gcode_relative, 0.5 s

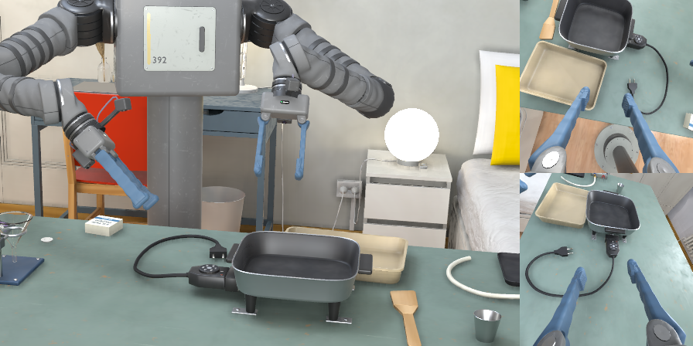R 702 -134 152, 41 62 -67, 91 -25 33, 84. L 593 151 170, 47 -17 -87, -29 -96 3, 67. Camera 2221 -238 633, -94 20 -27, 20 98 3

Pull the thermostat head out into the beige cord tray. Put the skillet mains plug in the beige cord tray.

T1 G91 G1 X42.3 Y65.4 Z-29.9 A-13.8 B4.0 C-9.0 S80.0
T2 G91 G1 X3.3 Y-94.8 Z-52.3 A3.4 B6.8 C5.2 S56.9
